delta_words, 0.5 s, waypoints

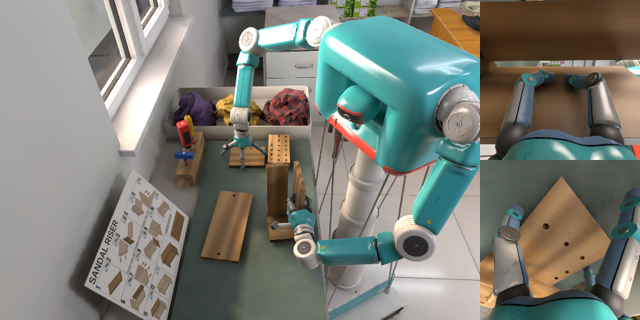R -55 1064 1170, 0 100 0, 6 0 100, 126, tips 0 -72 123, 96 0 108, 0 72 123, -96 0 109. L 131 937 807, -1 1 100, -70 -72 0, 19, tips 0 19 122, 19 0 122, 0 -14 122, -13 0 122. Base. Camera 1090, -5 68 73, 100 7 0

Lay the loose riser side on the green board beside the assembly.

R up 1 near 1 tipaway 1 close 24t500513502i499500501m500481503r501500501 L right 1 tipnear 1 close 15t502476485i458496457m507539463r534494470 B500500500
